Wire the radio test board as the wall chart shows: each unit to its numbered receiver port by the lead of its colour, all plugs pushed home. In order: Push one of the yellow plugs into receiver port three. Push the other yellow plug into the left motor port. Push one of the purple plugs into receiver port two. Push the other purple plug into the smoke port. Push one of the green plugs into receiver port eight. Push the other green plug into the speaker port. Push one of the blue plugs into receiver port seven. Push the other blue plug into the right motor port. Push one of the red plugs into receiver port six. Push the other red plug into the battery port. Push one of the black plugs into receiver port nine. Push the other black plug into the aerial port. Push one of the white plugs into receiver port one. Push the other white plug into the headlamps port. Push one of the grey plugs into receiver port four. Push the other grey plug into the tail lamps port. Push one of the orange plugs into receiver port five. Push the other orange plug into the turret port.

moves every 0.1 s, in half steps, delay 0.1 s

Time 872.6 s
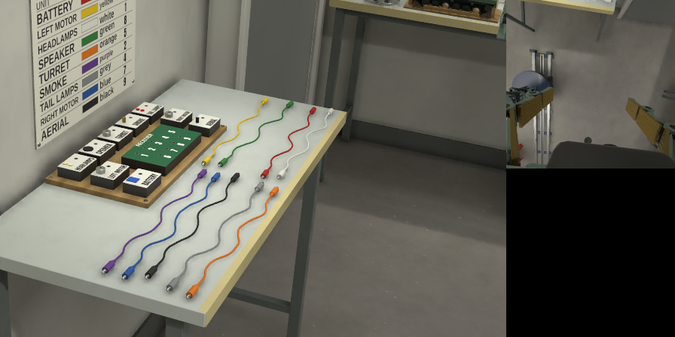C527 R651630695500600500533500594175e658476600

hold
R500504500
R500514500e500514500
R500530500e500530500
R500544500e500542500
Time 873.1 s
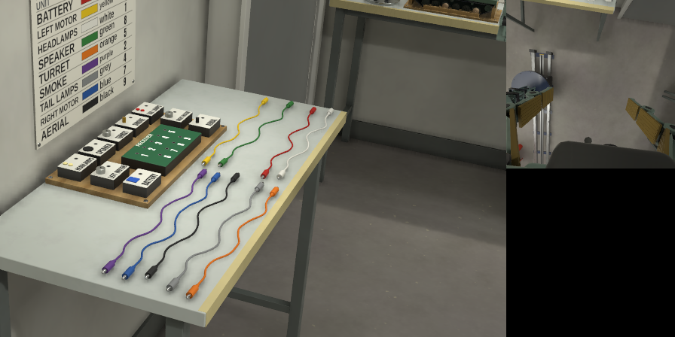C527 R651633695500600500533500594175e658479601

R500552500e500546503
R500552500e500546503
R500546500e500544500
R500542500e500542500
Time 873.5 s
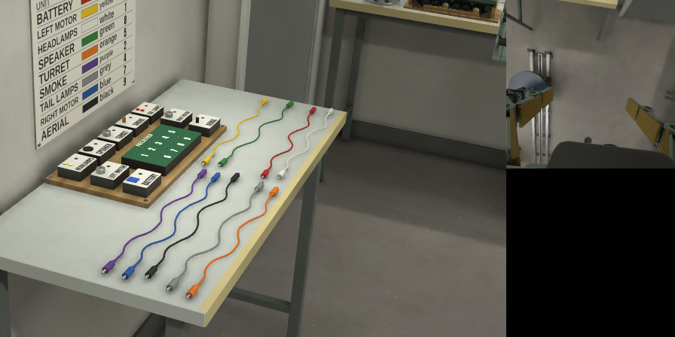C527 R651644695500600500533500594175e658489601

R500538500e500540497
R500540500e500542500
R500542500e500542500
R501542501e500542500
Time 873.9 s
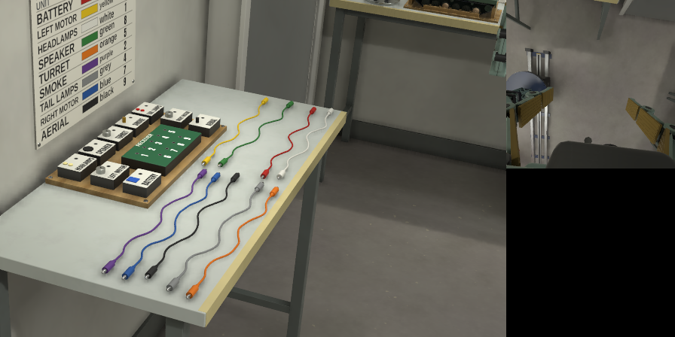C527 R651653695500600500533500594175e658497601

R500542500e500542500
R500538500e500540497
R500530500e500538494
R500514500e500524494
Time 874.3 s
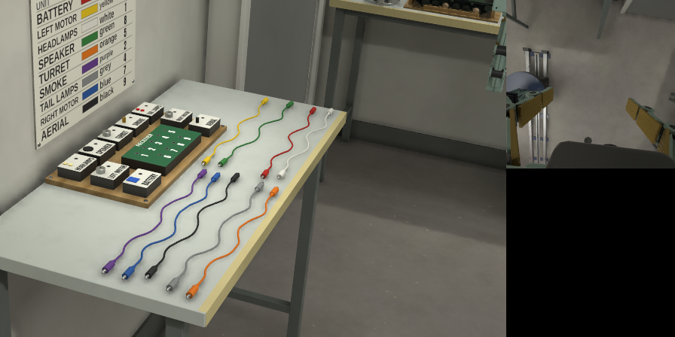C527 R651661695500600500533500594175e658506601

hold
hold
hold
hold
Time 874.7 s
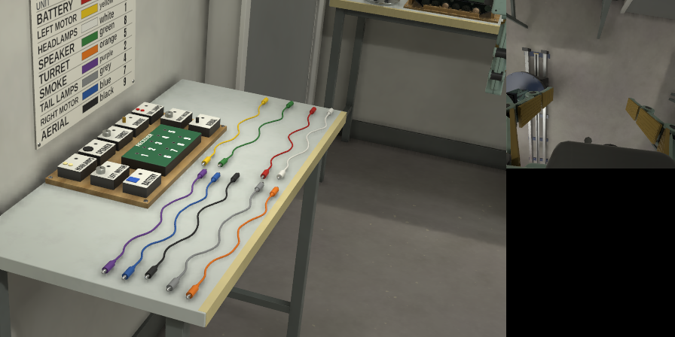C527 R651661695500600500533500594175e658507600

R479502495500500500460
R455502489500500500460
R426500484499506499460
R408500479499512499460
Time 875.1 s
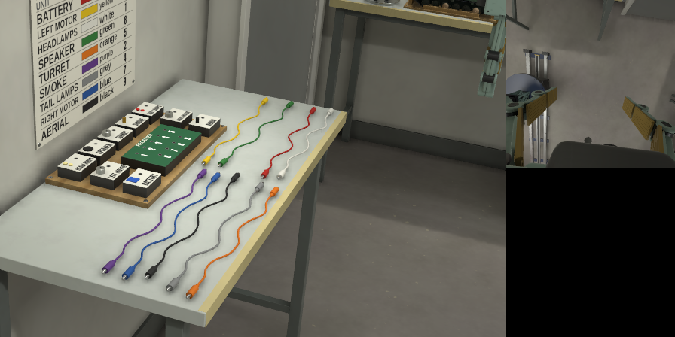C527 R642661693500600500535500594148e654507599

R388500475499518496460
R380500472497526494460
R374502474495532494460
R377502474495536494460
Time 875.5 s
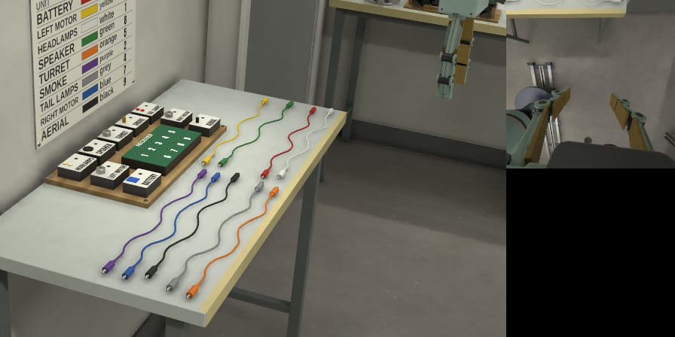C527 R617661688505600498551499586091e639508598

R375502473493538495460
R375500473494540497460
R374502474493540498460
R375502473492540497500
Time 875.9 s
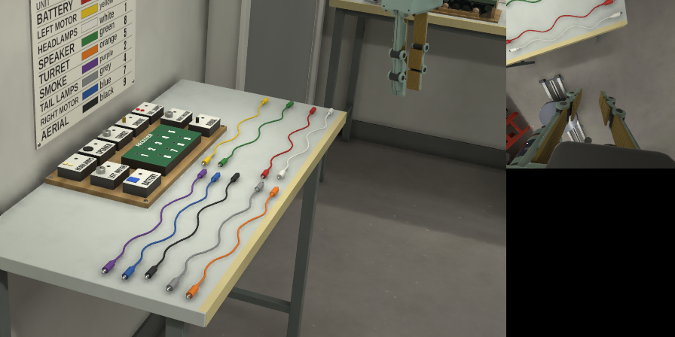C527 R591661682508599492574499567033e624512598

R375504473492540497500
R375508473490542498500
R377510474490542501500
R375512476490542501500
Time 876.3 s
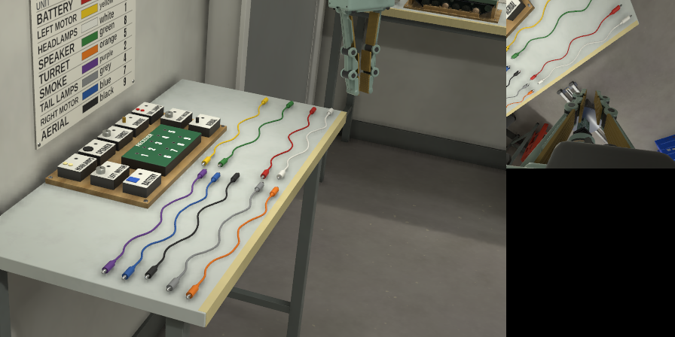C527 R564662676509598484591498542022e608521601

R377514474490542501500
R375516476491542502500
R378518476490542504500
R378520473488542505500
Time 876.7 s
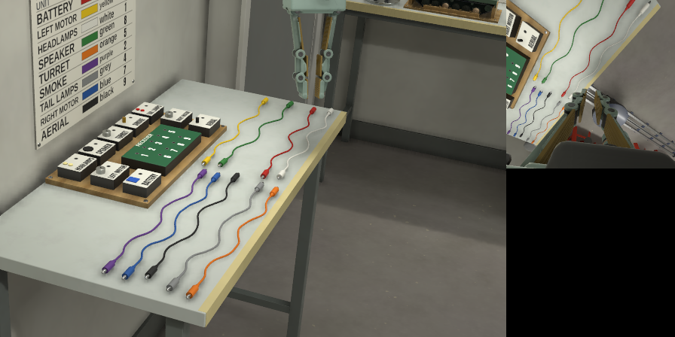C527 R538665671505597476599498512022e595532604

R379526474488542505500
R378528476491542505500
R378532476493540507500
R384536476491538508500
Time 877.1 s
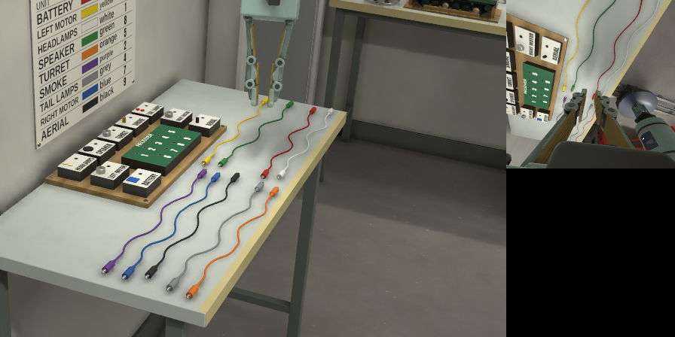C527 R512670665497595470598497482022e583543606

R399544478494530508500
R417550483497520508500
R447548489498510507500
R475544499
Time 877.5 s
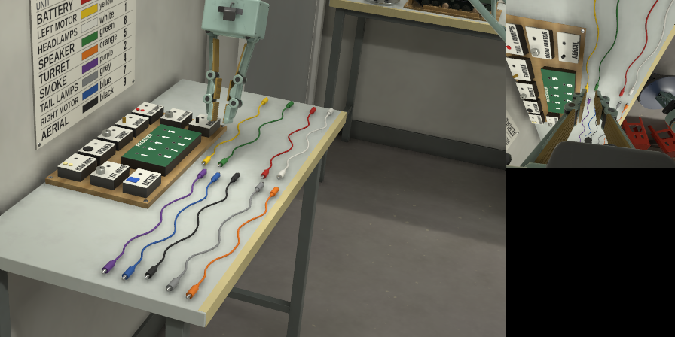C527 R495680661492594468595497468022e574554607

R493534501
R499518501
R501508501501502504500
hold
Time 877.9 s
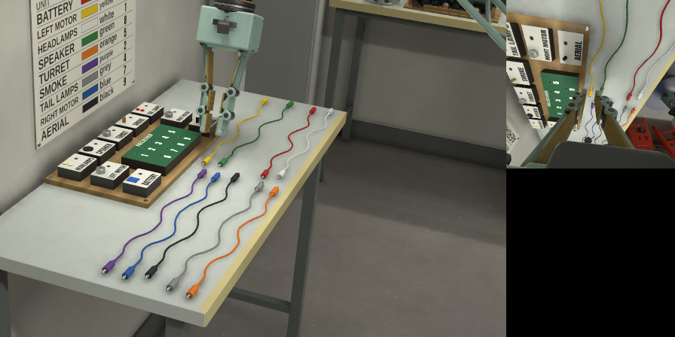C527 R494685661489594467594499467022e573555608

hold
hold
hold
R499502496491502502497
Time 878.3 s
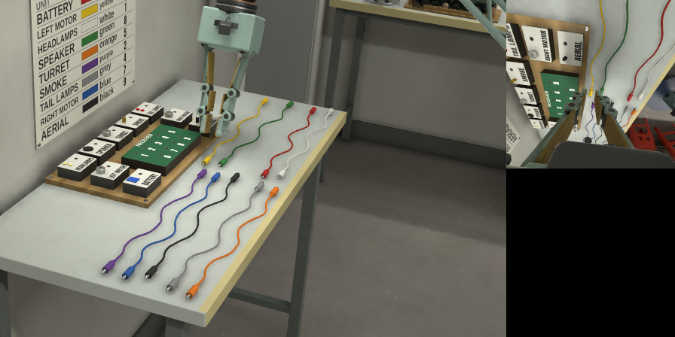C527 R494685661488594468594500467022e574555608

R498504491481504506500
R498514489474508510500
R498522483467510514500
R497530481464510517500
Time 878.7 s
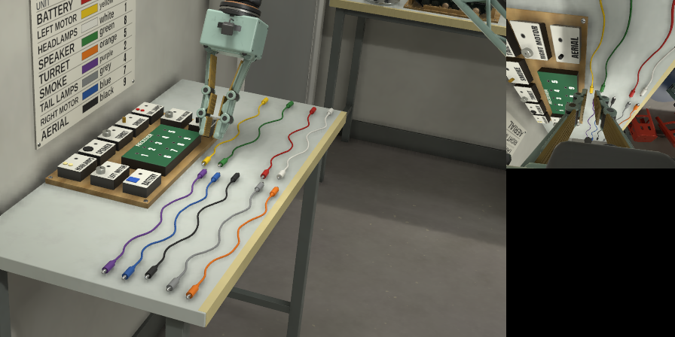C527 R493687658481587454593500462019e575562614

R498536486462508518500
R501536489468506515500
R500538494474502513500
R499528496
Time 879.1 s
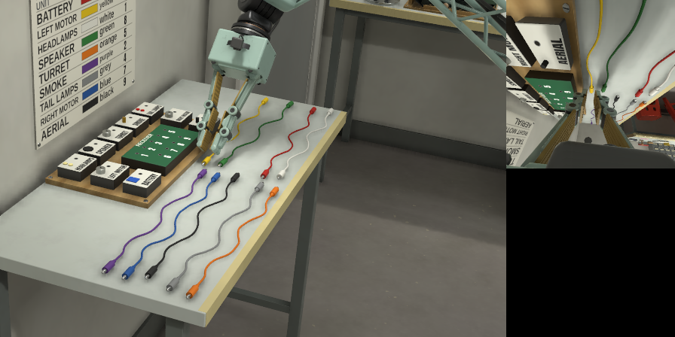C527 R493694656473575439591500459019e577573622

R500522500493500504500
R501508499
R501506501
hold
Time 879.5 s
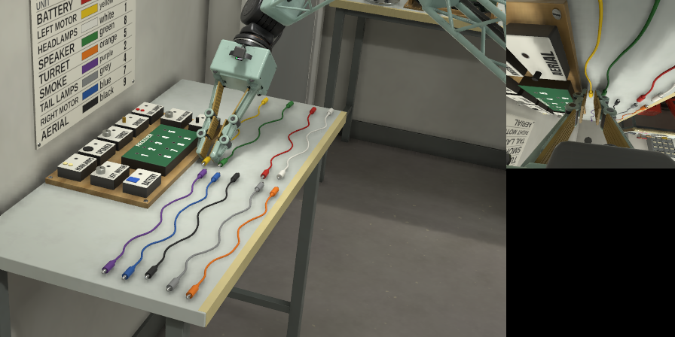C527 R493697656471571436591500459019e578580626

R500502500500500500481
R500500500
hold
hold
hold
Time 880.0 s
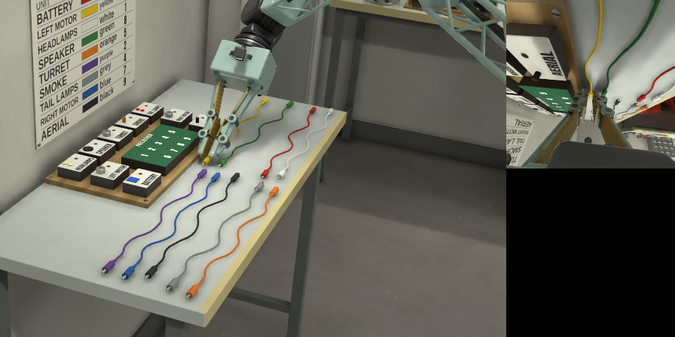C527 R493697656471571436591500459010e578580626

hold
hold
hold
R500478500
R497452500501500499500
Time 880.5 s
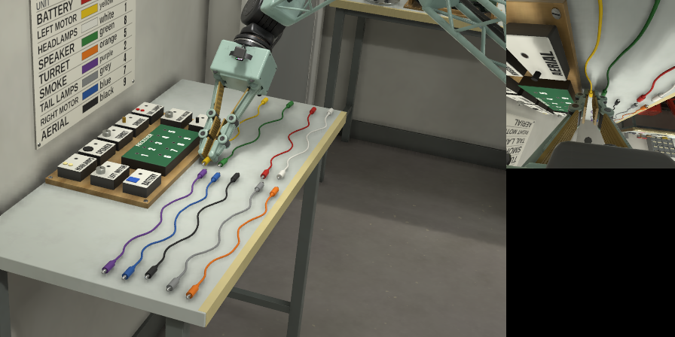C527 R493697655471571436591500459010e578580626

R489422502507498496500
R474408504515494492500
R459412502535484485500
R445428499553476478500
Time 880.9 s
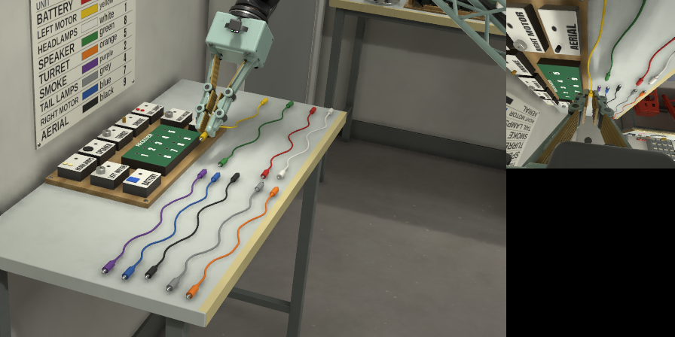C527 R488678656476579443593501463010e575568618

R441450494566474475500
R442466496572474478500
R444480492574472484500
R448486490577472487500
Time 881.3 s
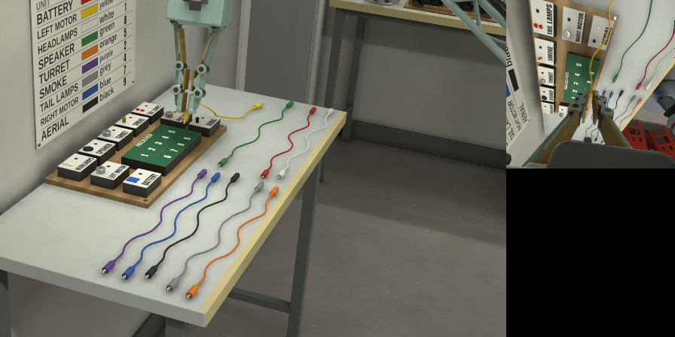C527 R477671655497598481598500482010e563553595

R454490488575474491500
R460492485571476495500
R465496486561478499500
R471500486554480500500
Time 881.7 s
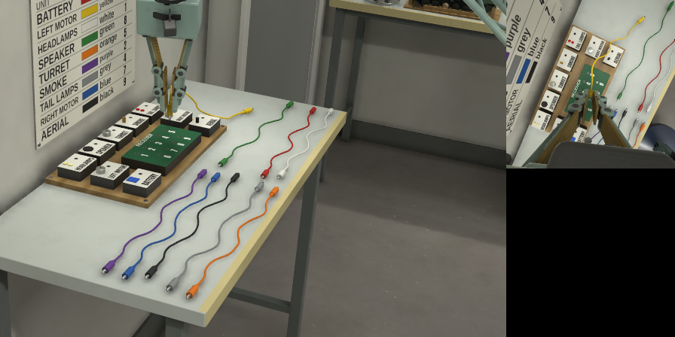C527 R468669653500596528600500499010e558538572

R476504489547484501500
R479506489542486502500
R482510489537486502500
R483514491535486503500
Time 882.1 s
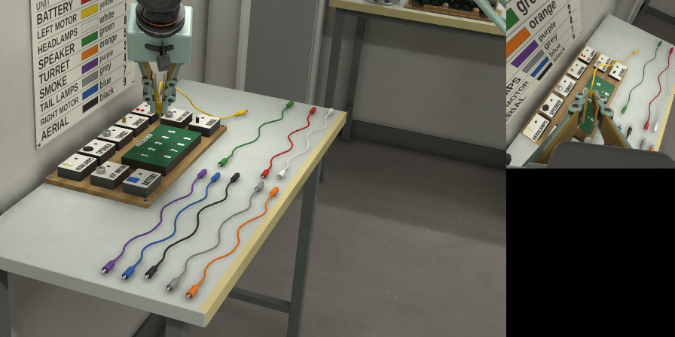C527 R464670652495585552600500508010e555534562

R486516491532486503500
R488520489528488504500
R493526493521492502500
R496528496513496502500
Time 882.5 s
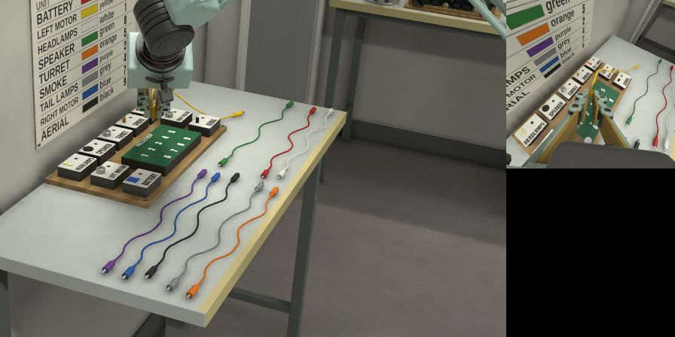C527 R462674650488571569598500518010e551535555

R497524497506498500500
R500514497
hold
R501502501
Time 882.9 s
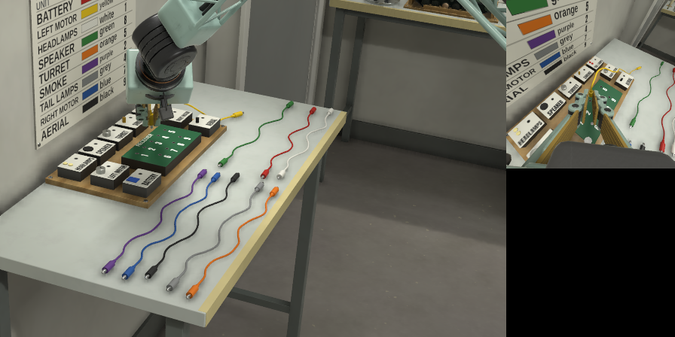C527 R461678649487569571598499519010e549537555

hold
hold
hold
hold
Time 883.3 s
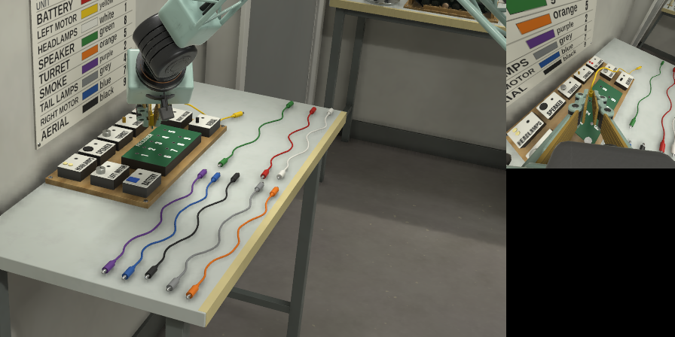C527 R461678650487570571598499519010e549537555

hold
R501510499500500503500
R501518499500500506500
R503524500500500506500
R504522499500500506500
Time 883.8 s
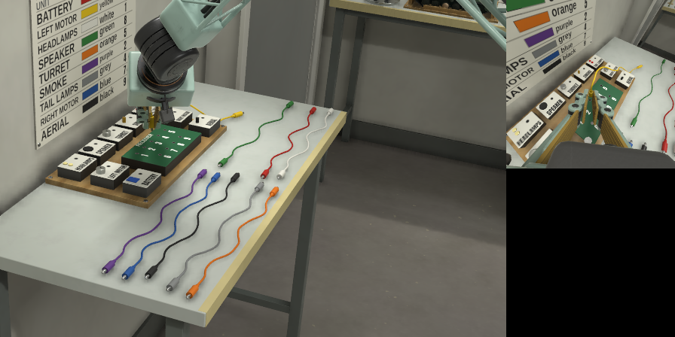C527 R462681649486569571598502518010e549538556

R501516499
R500512500
R500514500
R500516500
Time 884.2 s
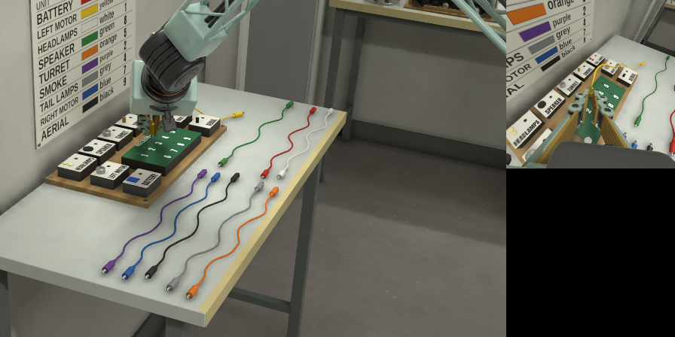C527 R462684649484569571598504518010e548538556

R500514500
R500514500
R500518500
R500520500
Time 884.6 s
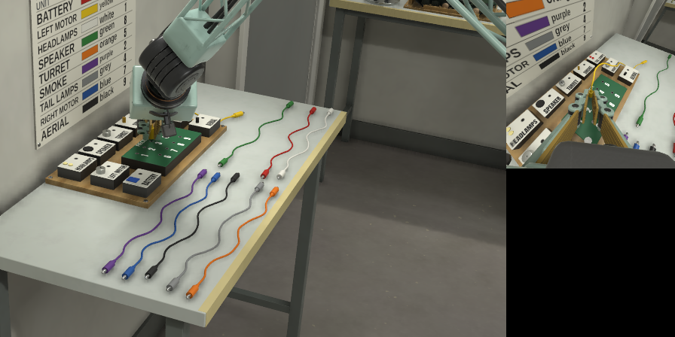C527 R462686649484569571598504518009e547540557

R500520500
R503522500
R501516501
R501514501
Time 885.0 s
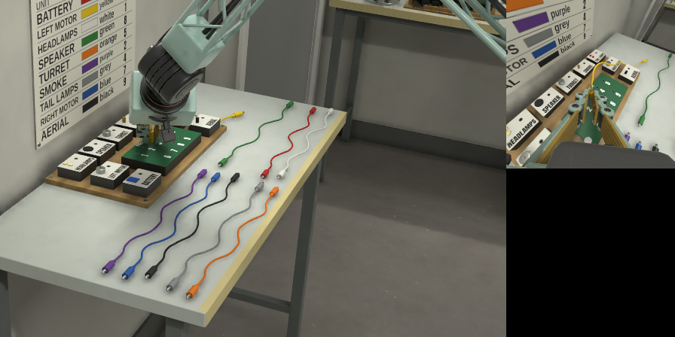C527 R462688649483568572598504518009e546541557

R501506501
R501498501
hold
R501498501
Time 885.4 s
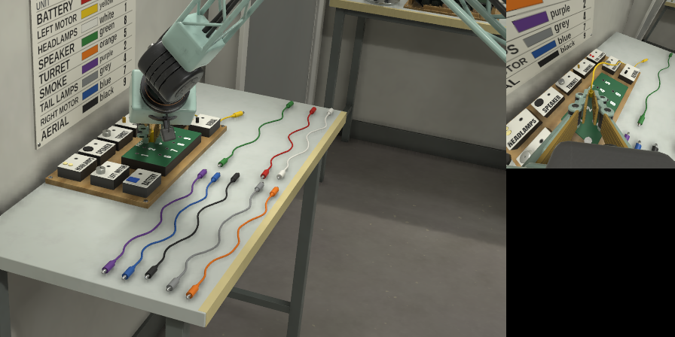C527 R462688649484569571598504518009e546541557

hold
hold
R500498500499500499510
R501496499499500499508
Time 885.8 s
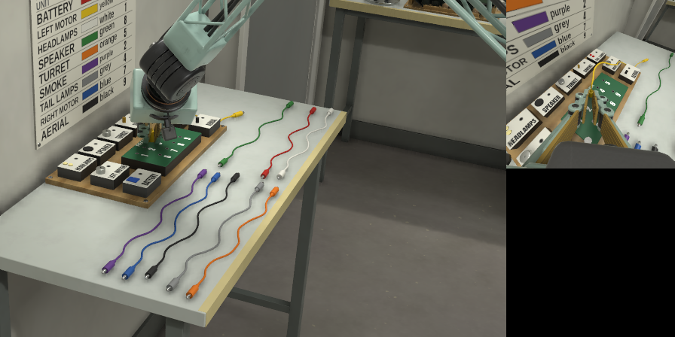C527 R462688649484569570598504519009e547541557

R502478493502500496500
R502456487502498493500
R509442495493492493500
R519442509482484492500
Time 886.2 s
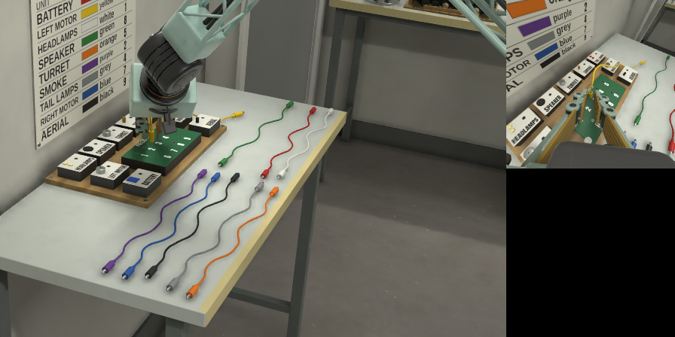C527 R462681648485570570598501520018e550535555

R522456521478478493500
R517474522479476495500
R516488523479476495504
R515488522482478495500
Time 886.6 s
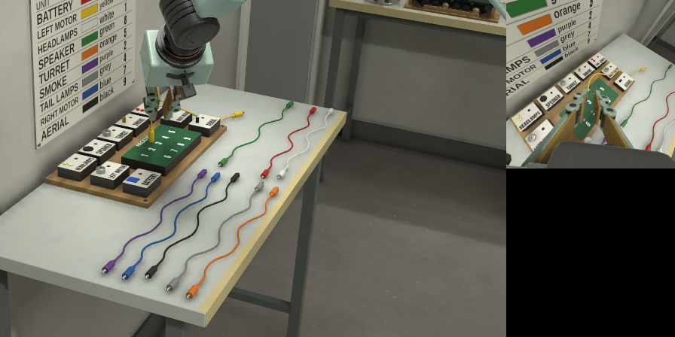C527 R466674651480579557594499535018e562527561

R513488523485478495500
R512494522485478495500
R513494523486480494500
R512494522486480494500
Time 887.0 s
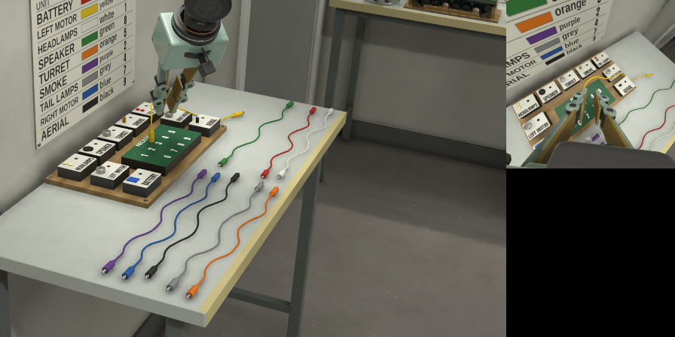C527 R469671656475586545587500549018e567525568

R512494522486478494500
R514494525486476491500
R513496526485474489500
R513498529485472489500
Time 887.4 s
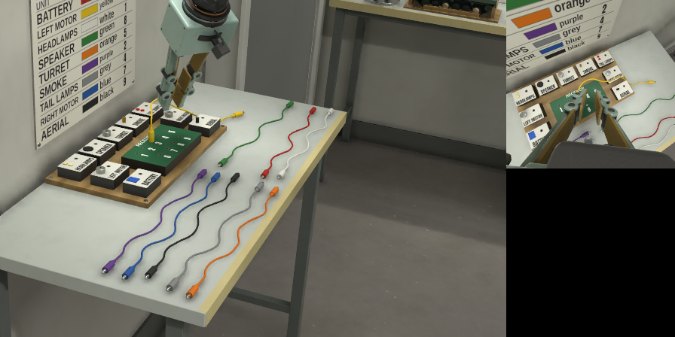C527 R472670661475591533578499562022e571527575

R515498535482466486500
R519498542481460482500
R519500548480454478500
R522502551481450474500
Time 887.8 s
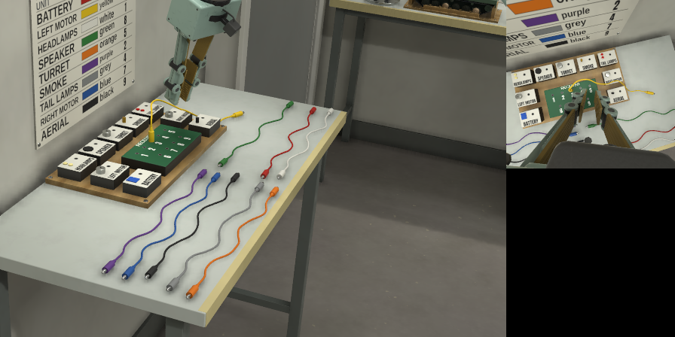C527 R475669668480597515559499580022e571536587

R521504553484448471500
R523504552489450470500
R522506548492452470500
R522508545496452469500
